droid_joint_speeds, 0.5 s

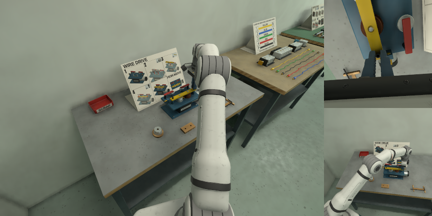R joints 21 51 58 0 71 57, 712 -251 140, 0 0 -100, 98 20 0, 9. Torso joints 480. Base. Camera 4 130 696, 71 -18 -69, -24 -97 0

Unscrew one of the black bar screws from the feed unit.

[-0.01, 0.00, 0.00, -0.01, -0.01, -2.24, 1.00, 0.000, 0.000, 0.000, 0.000]
